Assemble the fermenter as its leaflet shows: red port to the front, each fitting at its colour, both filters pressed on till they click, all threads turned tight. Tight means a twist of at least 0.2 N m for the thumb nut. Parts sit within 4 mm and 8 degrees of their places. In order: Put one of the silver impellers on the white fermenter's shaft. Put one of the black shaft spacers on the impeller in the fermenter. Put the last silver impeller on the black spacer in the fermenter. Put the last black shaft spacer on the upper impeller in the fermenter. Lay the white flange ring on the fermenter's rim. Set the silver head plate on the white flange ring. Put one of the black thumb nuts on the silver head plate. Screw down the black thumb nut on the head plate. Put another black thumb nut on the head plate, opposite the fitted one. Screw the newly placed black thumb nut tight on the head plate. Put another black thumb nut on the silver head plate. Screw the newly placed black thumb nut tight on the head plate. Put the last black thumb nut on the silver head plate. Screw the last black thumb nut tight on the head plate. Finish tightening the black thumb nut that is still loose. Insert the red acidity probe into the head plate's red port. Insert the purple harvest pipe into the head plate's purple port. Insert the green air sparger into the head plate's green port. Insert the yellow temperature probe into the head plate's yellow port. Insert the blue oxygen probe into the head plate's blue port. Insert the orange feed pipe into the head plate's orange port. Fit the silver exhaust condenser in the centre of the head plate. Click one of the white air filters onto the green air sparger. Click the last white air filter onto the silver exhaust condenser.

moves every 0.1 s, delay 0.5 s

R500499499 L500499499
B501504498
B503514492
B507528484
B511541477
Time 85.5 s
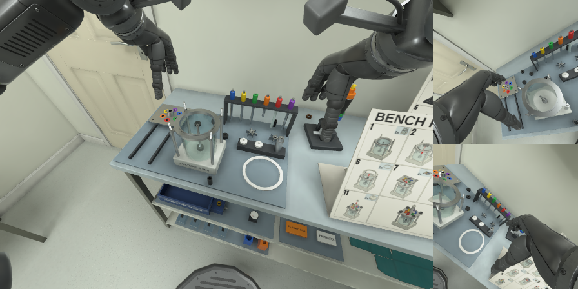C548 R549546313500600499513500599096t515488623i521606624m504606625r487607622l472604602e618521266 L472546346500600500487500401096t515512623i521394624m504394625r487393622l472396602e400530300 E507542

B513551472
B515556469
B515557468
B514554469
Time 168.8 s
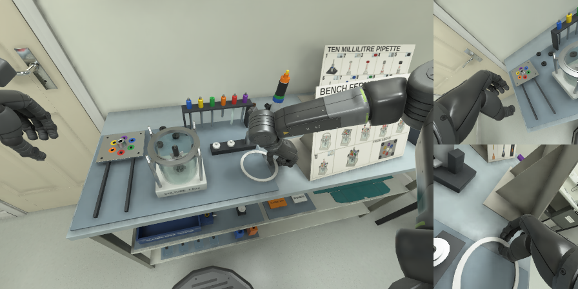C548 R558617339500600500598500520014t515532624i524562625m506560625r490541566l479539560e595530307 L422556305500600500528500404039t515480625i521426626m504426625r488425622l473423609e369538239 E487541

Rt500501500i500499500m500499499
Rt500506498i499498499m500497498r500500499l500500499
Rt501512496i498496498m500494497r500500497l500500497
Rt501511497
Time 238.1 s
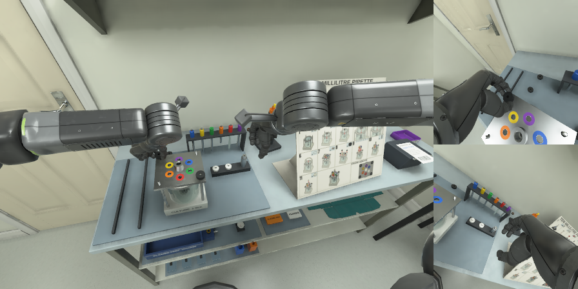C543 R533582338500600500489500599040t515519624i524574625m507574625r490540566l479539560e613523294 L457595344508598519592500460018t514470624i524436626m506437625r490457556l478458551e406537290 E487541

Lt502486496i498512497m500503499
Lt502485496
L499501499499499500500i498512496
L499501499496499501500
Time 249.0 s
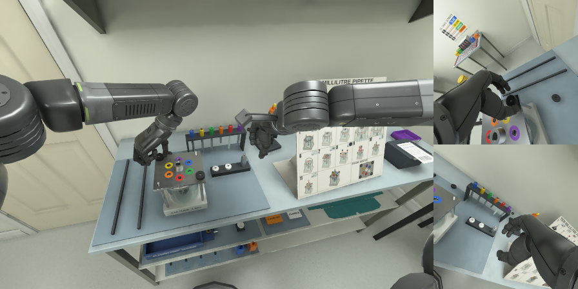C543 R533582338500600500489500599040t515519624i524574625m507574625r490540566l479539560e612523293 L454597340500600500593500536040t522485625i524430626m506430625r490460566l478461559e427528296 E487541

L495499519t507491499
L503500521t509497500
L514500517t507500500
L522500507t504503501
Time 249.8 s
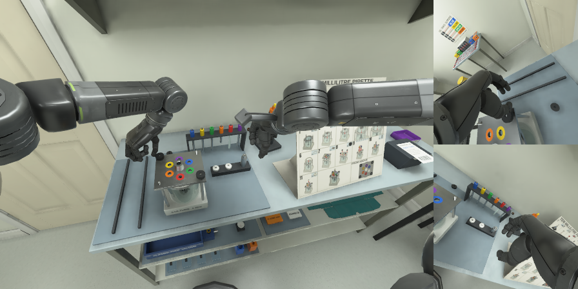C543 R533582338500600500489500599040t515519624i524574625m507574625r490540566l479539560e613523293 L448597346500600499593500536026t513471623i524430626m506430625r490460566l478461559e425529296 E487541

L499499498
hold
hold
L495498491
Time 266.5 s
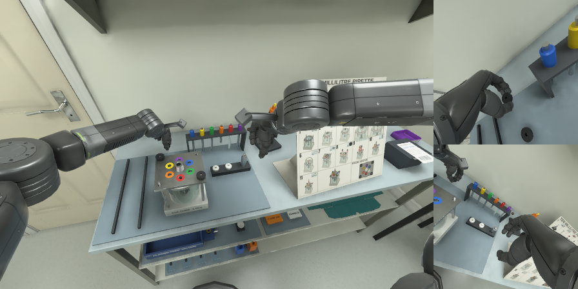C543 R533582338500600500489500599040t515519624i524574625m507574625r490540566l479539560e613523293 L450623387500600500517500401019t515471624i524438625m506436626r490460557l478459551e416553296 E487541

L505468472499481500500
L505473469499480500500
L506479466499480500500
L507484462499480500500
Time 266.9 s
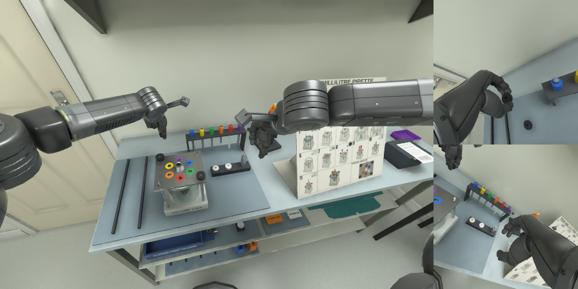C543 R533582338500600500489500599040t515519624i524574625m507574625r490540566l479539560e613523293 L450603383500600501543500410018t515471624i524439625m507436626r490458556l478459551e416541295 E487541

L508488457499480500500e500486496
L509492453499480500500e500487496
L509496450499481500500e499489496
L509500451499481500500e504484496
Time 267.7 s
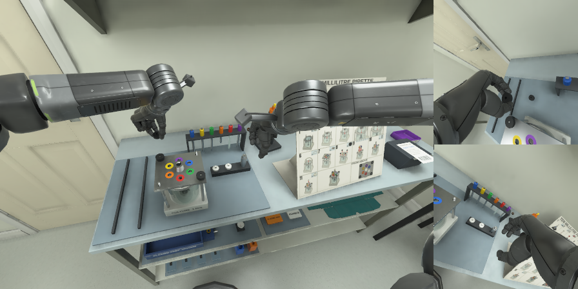C543 R533582338500600500489500599040t515519624i524574625m507574625r490540566l479539560e612523293 L455585356500600501584501445018t514471624i524439625m506437626r490458556l478459551e415526292 E487541

L508509459499486499500e507488497
L507512460499490499500e505492498
L505515469499492500500
L503513482499494500500
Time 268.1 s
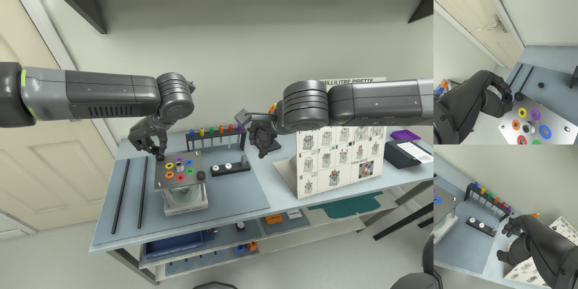C543 R533582338500600500488500599040t515519624i524574625m507574625r490540566l479539560e612523293 L458585339499600501595501469018t514471624i524439625m506437626r490458556l478459551e417519290 E487541

L501508492t503487496i499505498r499499500
Lt502489497i499504499m500507497
hold
hold
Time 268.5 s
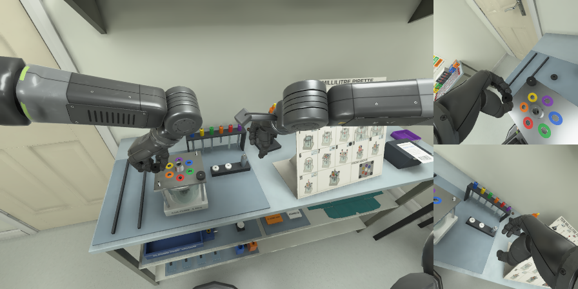C543 R533582338500600500489500599040t515519624i524574625m507574625r490540566l479539560e612523293 L461588324500600501599500489018t514471624i524439625m506437626r490458556l478459551e420515289 E487541

hold
L500501500
L500503501
L500504501
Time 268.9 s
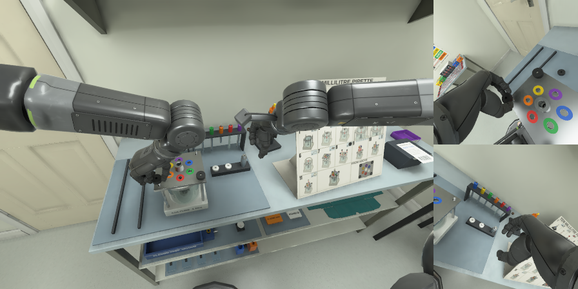C543 R533582338500600500489500599040t515519624i524574625m507574625r490540566l479539560e612523293 L462592320500600500600500494018t515471624i524439625m506437626r490457556l478459551e420516290 E487541

L499504500
L499503500
hold
L499500499
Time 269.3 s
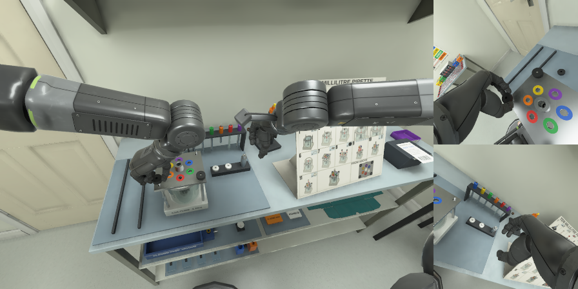C543 R533582338500600500488500599040t515519624i524574625m507574625r490540566l479539560e612523294 L462592320500600500600500494019t515471624i524438626m507437626r490457556l478459551e421516290 E487541

L498500498
hold
L499500498
L500500498
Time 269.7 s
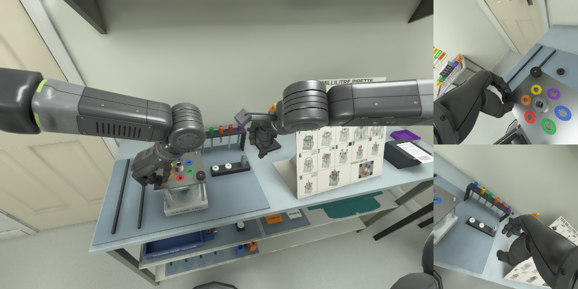C543 R533582338500600500489500599040t515519624i524574625m507574625r490540566l479539560e612523294 L462594320500600500600500494019t515471624i524438626m507437626r490457556l478459551e421518291 E487541

L501500498
L501500499
L500500500
L499501500
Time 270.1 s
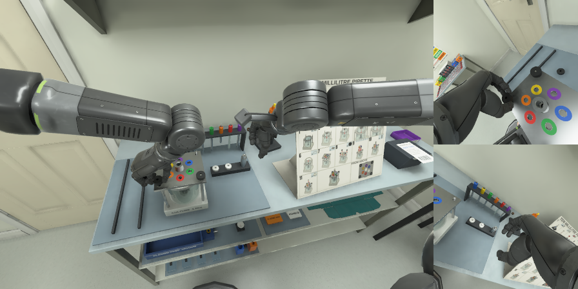C543 R533582338500600500489500599040t515519624i524574625m507574625r490540566l479539560e612523294 L462595320500600500600500494019t515471624i524439626m507437626r490457556l478459551e421518291 E487541

L499503499
L499504498
L499504498
hold
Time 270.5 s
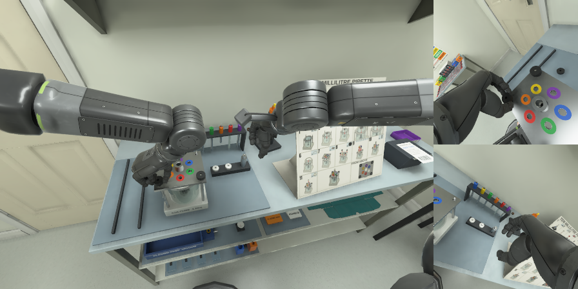C543 R533582338500600500489500599040t515519624i524574625m507574625r490540566l479539560e612523294 L462595320500600500600500494019t515471624i524438626m507437626r490457556l478459551e421518291 E487541

Lt500488496m499508497
Lt500486496i499506498
L499501499t501485495m499509496
hold
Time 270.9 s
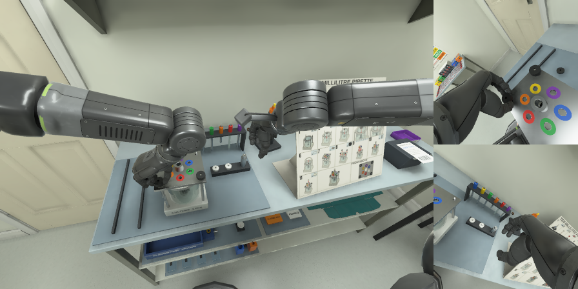C543 R533582338500600500488500599040t515519624i524574625m507574625r490540566l479539560e612523294 L462596320500600500600500494018t515471624i524439626m507437625r490457556l478459551e421519292 E487541

L499501498499513500500m500509497
L500501498499535499500t501485496
L501501498500552499500e477490486
L501501498500559499500
L501501497500560500500
L501501497500561500500e455500472
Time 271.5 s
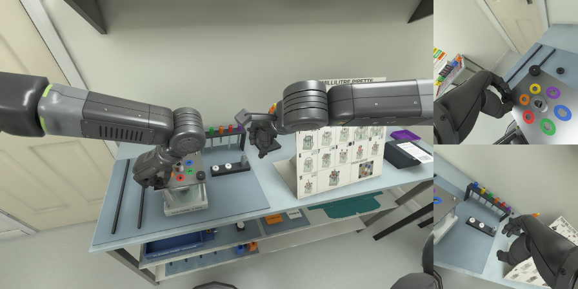C543 R533582338500600500489500599040t515519624i524574625m507574625r490540566l479539560e612523294 L462596320500600500600500493018t515471624i524439625m506437625r490457556l478459551e421519292 E487541

L501501497500561500500
L500501496500561499500e450508462
L500501496500558499500e455510463
L500501496500553499500e468505468
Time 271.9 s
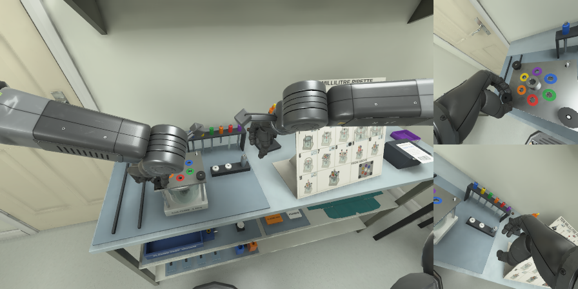C543 R533582339500600500488500599040t515519624i524574625m507574625r490540566l479539560e612523294 L462597321500600499572499431018t516471624i524439625m506437625r490457556l478459551e413516287 E487541

L500501496500547499500t500485496e480498475
L500501497501532499500e489496484
L500501497501515499500
hold
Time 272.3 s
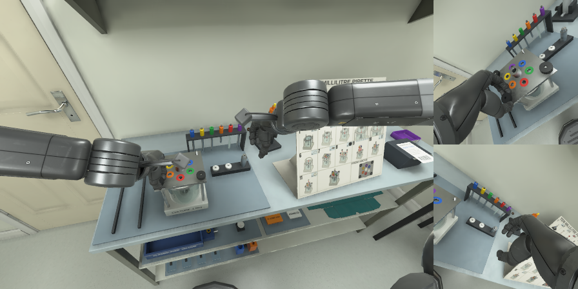C543 R533582339500600500488500599040t515519624i524574625m507574625r490540566l479539560e613523294 L463596320500600499499499400018t515471624i524439625m506437625r490457556l478459551e395517275 E487541

hold
hold
L500499499500500500500
hold
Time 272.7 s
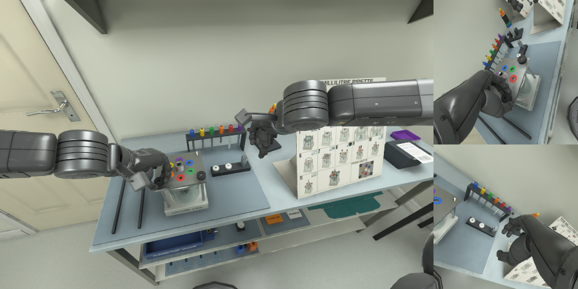C543 R533582338500600500489500599040t515519624i524574625m507574625r490540566l479539560e613523294 L463596319500600500447500416018t514471624i524439625m506437625r490457556l478459551e385517265 E487541

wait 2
L500500498500498500500t501489497i500504499m500507497
L500501498499495500500t500497499i500501499m500502499
L499501498499489500500t500501500i500499500m500499500
L499501498499481500500t500502500i500498500m500499500
L499501498500466500500t500502500i500498500m500499500e508510517
L499500499500452500500t500503500i500498500m500499500
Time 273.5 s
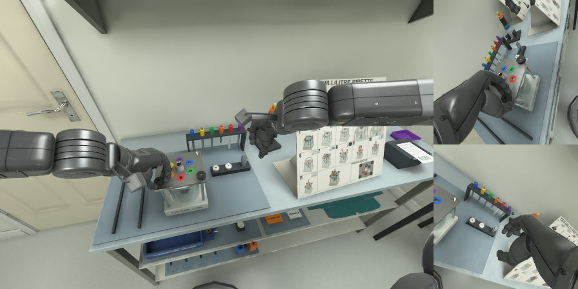C543 R533582338500600500489500599040t515519624i524574625m507574625r490540566l479539560e613523294 L463596319500600500446500416018t514471624i524439625m506437626r490457556l478459551e385517265 E487541

L499499500500444500500t501505500i499493500m500497499r500501502l500501501
L499499500500441501500t501503500i499493500r500502503l500501503e546491538
L499498500500440501500i499494500m500498499r500502507l501502506
L499498500500439501500i500498500m500499500r500500504e553494532
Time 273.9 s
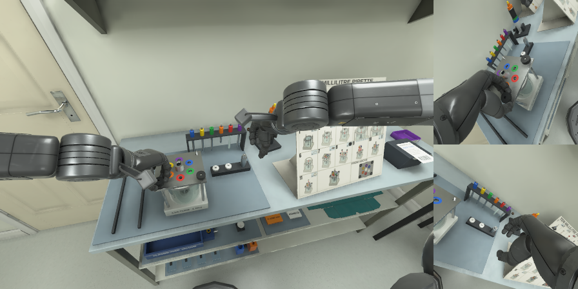C543 R533582339500600500489500599040t515519624i524574625m507574625r490540566l479539560e613523294 L463597319500600499471499404023t514472624i524437625m506433626r490457556l478459551e387519268 E487541

L499498499500439501500i500501500r500500503e549495526
L499498499500440501500m500501500r500500502l500500502
L499499499500440501500e534507518
L499499500500443500500r500500502l500500502
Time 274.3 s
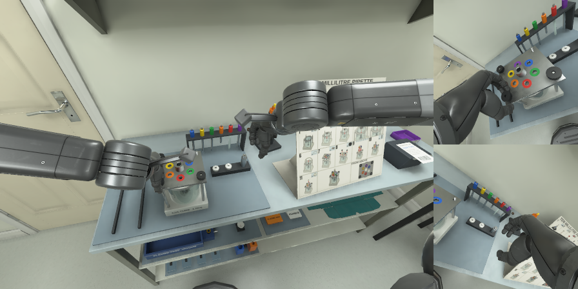C543 R533582338500600500489500599040t515519624i524574625m507574625r490540566l479539560e613523294 L462597319501600499538499407031t515476624i523430625m506430625r490458559l478460553e397518278 E487541

L499499500500460500500
Lr500500501l501500502
Lr500501501
L499499498500500500500
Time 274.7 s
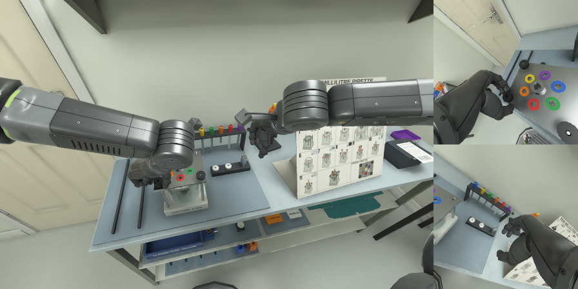C543 R533582338500600500489500599040t515519624i524574625m507574625r490540566l479539560e612523294 L462596319500600500594500466031t515476624i523430625m506430625r490459563l478461557e415517289 E487541

Lr500501501
hold
hold
hold
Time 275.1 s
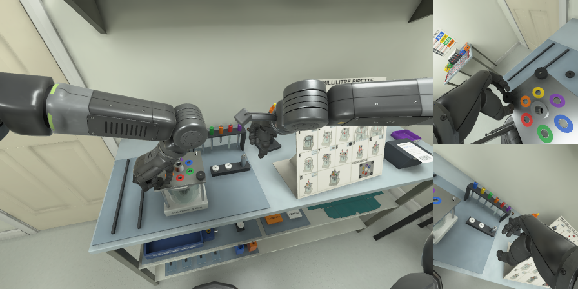C543 R533582338500600500489500599040t515519624i524574625m507574625r490540566l479539560e612523293 L462596319500600500599500511031t515476624i523430625m506430625r490459565l479461559e422520292 E487541

L498500499
hold
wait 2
L493499493
L486499487
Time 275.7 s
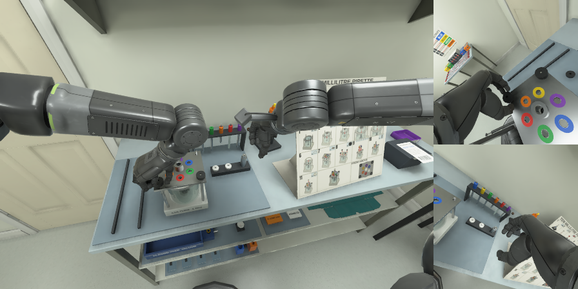C543 R533582338500600500489500599040t515519624i524574625m507574625r490540566l479539560e612523293 L462596319500600500599500511031t515476624i523430625m506430625r490460566l479461560e422520292 E487541

L482498486e484493491
L481499490e489489491
L481499498t501493500e494486491
L483499505t503492500e496491494
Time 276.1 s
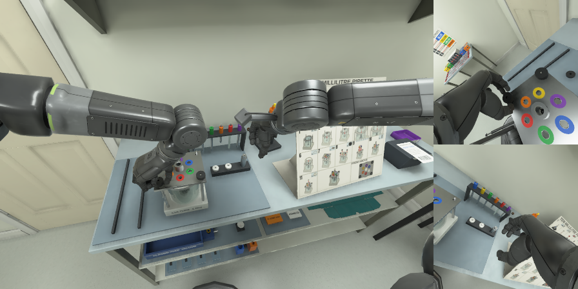C543 R533582338500600500489500599040t515519624i524574625m507574625r490540566l479539560e612523293 L461597319500600500599500511031t515476624i523430625m506430625r490460566l479461560e422520292 E487541

L488499512t504491500e498498498
L494499517t506493500e501501501
L502499517t507497500
L509500515t507502500
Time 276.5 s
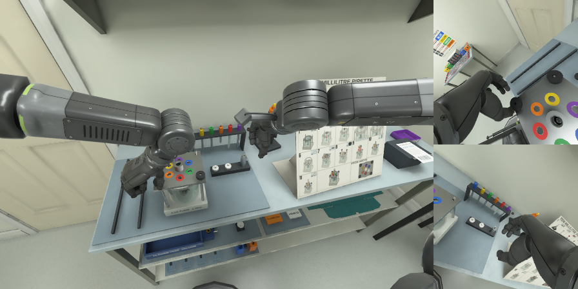C543 R533582338500600500488500599040t515519624i524574625m507574625r490540566l479539560e612523294 L455597315500600500599500511037t512482624i523430625m506430625r490460566l479461560e416518290 E487541

L515500508t505505501
L517500501t503508501
L515499492t499508501
L511499486t496509501
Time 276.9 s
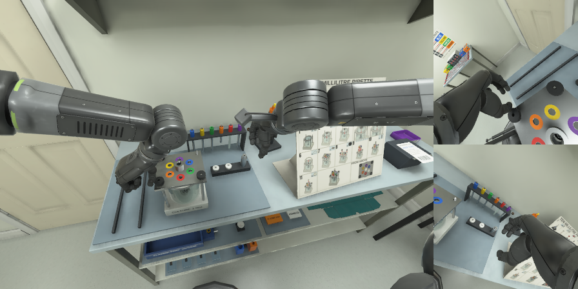C543 R533582338500600500488500599040t515519624i524574625m507574625r490540566l479539560e613523294 L452596320500600500599500511024t514469624i523430625m506430625r490460566l479461560e417516289 E487541

L505499483t494508501
L498499481t491506501
L490499484t490500500
L484499489t490495499
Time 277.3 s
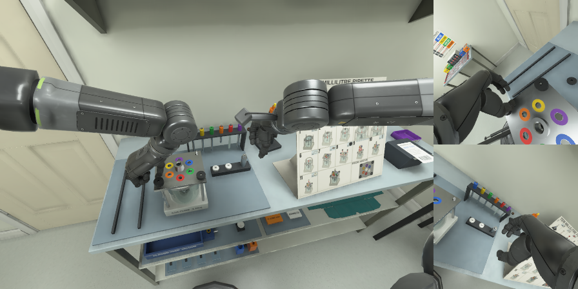C543 R533582338500600500489500599040t515519624i524574625m507574625r490540566l479539560e612523293 L457596321500600500599500511027t522472624i523430625m506430625r490460566l479461560e421517290 E487541

L481499498t493491499
L483499506t497490499
L489499512t501492499
L495499515t504494499
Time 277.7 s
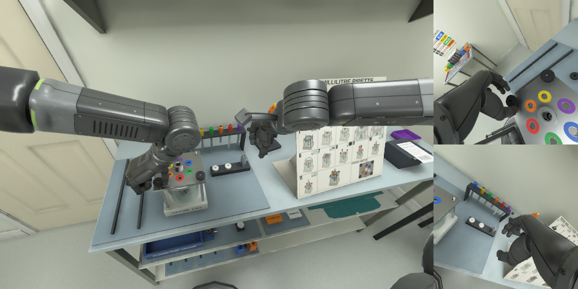C543 R533582338500600500489500599040t515519624i524574625m507574625r490540566l479539560e612523293 L458596316500600500599500511040t519485625i523430625m506430625r490460566l479461560e420516290 E487541

L503500515t506498500
L510500513t507501501
L515500507t507505502
L518500501t505508502e516499506
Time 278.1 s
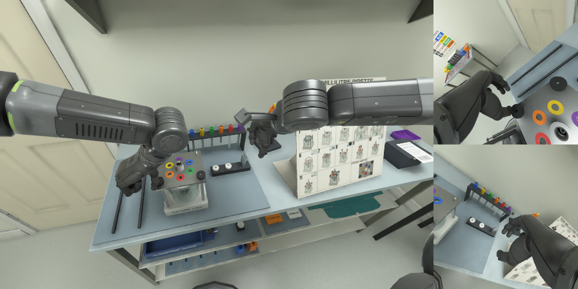C543 R533582338500600500488500599040t515519624i524574625m507574625r490540566l479539560e612523294 L452596317500600500599500511032t508477624i523430625m506430625r490460566l479461560e416516288 E487541

L517500493t502511502
L514500486t498513502
L506500481t495513502
L499500480t491510501
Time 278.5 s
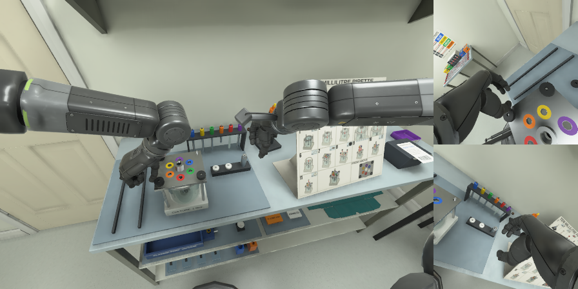C543 R533582338500600500489500599040t515519624i524574625m507574625r490540566l479539560e613523293 L454596322500600500599500511021t515466622i523430625m506430625r490460566l479461560e419517290 E487541

L490500483t490503500
L484500489t490497500
L482500497t493493499
L483499505t497490499
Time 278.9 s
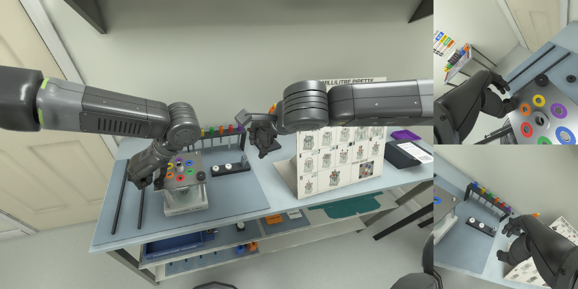C543 R533582338500600500489500599040t515519624i524574625m507574625r490540566l479539560e612523293 L459596320500600500599500511030t525476624i523430625m506430625r490460566l479461560e421517290 E487541

L488499511t501489499
L495499515t504492500
L503499515t508494500
L509500513t509498501
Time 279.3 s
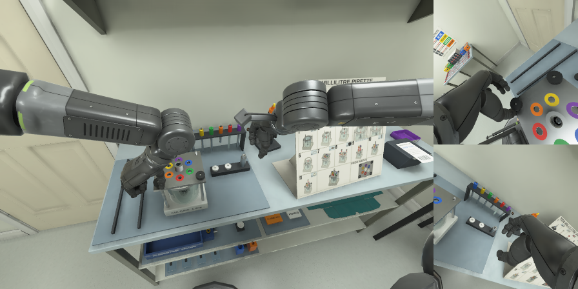C543 R533582338500600500489500599040t515519624i524574625m507574625r490540566l479539560e612523294 L455597315500600500599500511042t512487625i523430625m506430625r490460566l479461560e418516289 E487541

L515500508t509503501
L518501501t507507502
L517500493t504510502
L513500486t499512502
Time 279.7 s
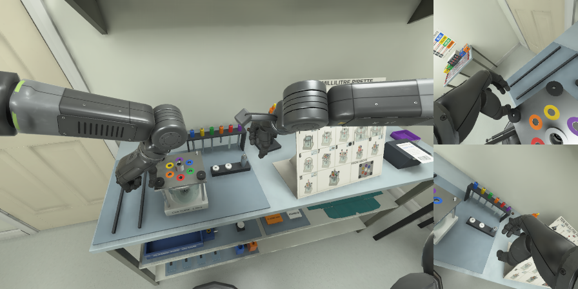C543 R533582339500600500489500599040t515519624i524574625m507574625r490540566l479539560e613523294 L452596320500600500599500511027t507472623i523430625m506430625r490460566l479461560e416516289 E487541

L506500482t495512502e502494498
L499500480t492510501
L491500482t491505500
L484500488t489498499
